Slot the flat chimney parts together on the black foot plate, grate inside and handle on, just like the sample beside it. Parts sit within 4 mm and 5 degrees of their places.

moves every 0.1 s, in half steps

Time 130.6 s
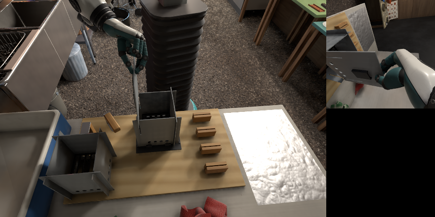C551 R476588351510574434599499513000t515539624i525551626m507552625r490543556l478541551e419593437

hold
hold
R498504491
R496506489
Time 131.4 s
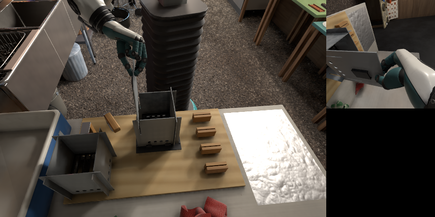C551 R476589350510574434599499513000t515539624i525551626m506552625r490543556l478541551e420594436

R497518495498502500500
R495536495498504498500
R493550494
R494550492500502498500
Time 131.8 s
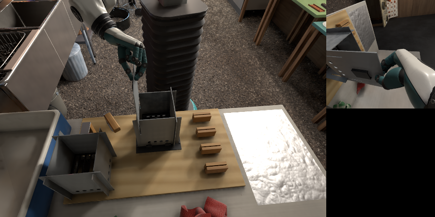C551 R475595350509574433599497511000t515539624i525551626m506552625r490543556l478541551e419596439

R495554493500502498500
R495552495500500498500
R495546495500500498500
R493534494
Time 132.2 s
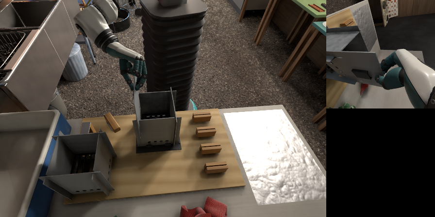C551 R475604350510574433599496511000t515539624i525551626m506552625r490543556l478541551e418599443

R495520493m499492496
hold
hold
hold
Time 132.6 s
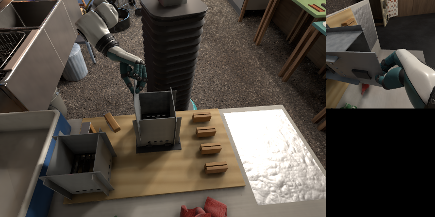C551 R475608350510573433599495510000t515539624i525551626m505552625r490543556l478541551e419600444

R498502502
R498506508
R496512507
R497516503
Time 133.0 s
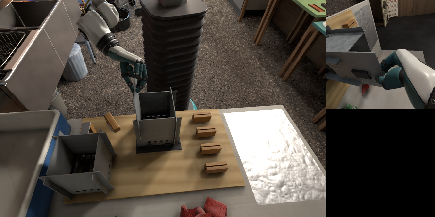C551 R475609352510573433599495510000t515539624i525551626m505552625r490543556l478541551e417599446

R497518497i496489495m500493496
R497518493
hold
hold
